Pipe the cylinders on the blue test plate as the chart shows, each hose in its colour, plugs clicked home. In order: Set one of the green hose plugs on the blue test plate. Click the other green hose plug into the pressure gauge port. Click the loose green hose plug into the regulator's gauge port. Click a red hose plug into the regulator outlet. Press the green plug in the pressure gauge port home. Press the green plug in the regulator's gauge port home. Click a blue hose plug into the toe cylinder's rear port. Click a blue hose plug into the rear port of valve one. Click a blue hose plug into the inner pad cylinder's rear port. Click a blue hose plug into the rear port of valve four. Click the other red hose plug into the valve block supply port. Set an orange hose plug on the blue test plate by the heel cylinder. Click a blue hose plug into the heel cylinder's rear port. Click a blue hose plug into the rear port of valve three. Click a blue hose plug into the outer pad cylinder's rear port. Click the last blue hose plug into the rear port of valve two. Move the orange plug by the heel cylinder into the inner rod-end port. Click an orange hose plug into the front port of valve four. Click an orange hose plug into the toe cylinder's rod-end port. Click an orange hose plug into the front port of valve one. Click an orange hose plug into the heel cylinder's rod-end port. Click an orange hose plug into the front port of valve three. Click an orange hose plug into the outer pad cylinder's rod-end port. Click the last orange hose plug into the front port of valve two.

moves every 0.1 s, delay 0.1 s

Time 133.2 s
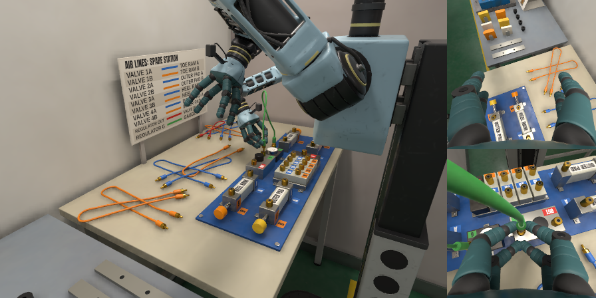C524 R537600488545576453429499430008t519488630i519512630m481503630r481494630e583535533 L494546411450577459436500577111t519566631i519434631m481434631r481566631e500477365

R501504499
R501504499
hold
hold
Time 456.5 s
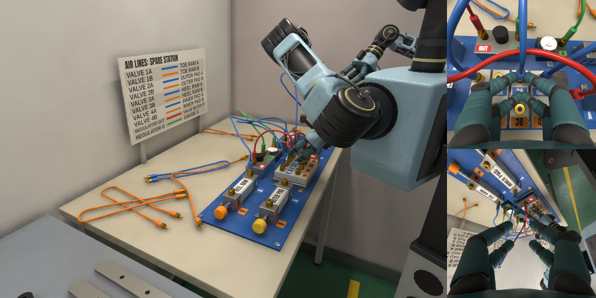C524 R620552509440576477536500407026t518479631i519521631m481521631r481479631e714540486 L567604471446577535550496586006t518510630i519487630m481496630r481505630e542510436

L499500499t500504500i500496500m500496500r500504500
Lt500509500i500491500m500487500r500511500
Lt500511500i500490500m500487500r500511500
Lt500507501i500493501m500488501r500510501
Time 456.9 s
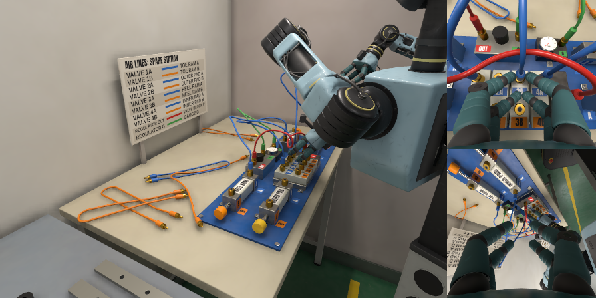C524 R620552509440576477536500407026t518479631i519521631m481521631r481479631e714540486 L567604471446577535551496586016t518515630i519482630m481491630r481510630e542510436

Lt500502501i500500501
hold
Li500503500r500502500
L500499498m500499500
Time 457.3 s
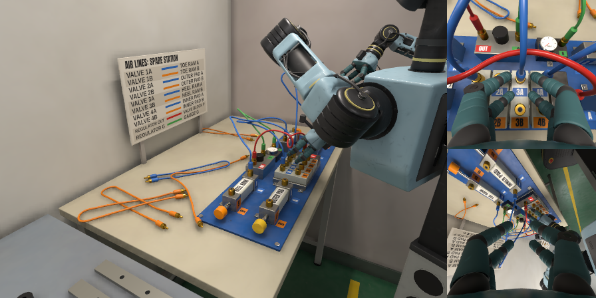C524 R620552509440576477536500407026t518479631i519521631m481521631r481479631e714540486 L567604471446577535551496586027t519521631i519477631m481480631r481520631e542510436

L502498497
L509493493
L521486487
L531472481498500496500
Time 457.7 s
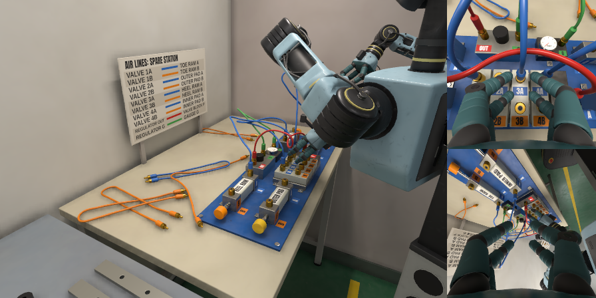C524 R620553509440576477536500407026t518479631i519521631m481521631r481479631e714540486 L568604470446577535551496586026t519521631i519479631m481479631r481521631e542510436

L536453477494500491500
L532437479489500483500
L523428484483500475500
L512424491480500469500
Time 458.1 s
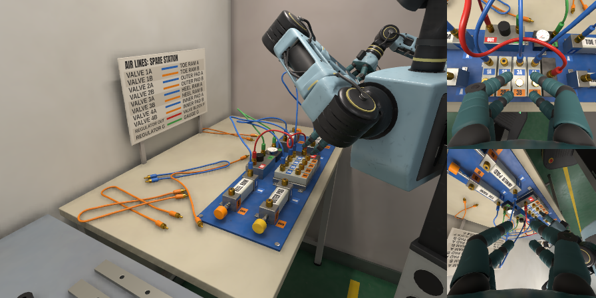C524 R621553509440576476536500407026t518479631i519521631m481521631r481479631e714540486 L579591464453583531550496586026t519521631i519479631m481479631r481521631e541505433

L503424496477501465500
L498426499478501465500
L496430501480501468500
L496440501484501475500
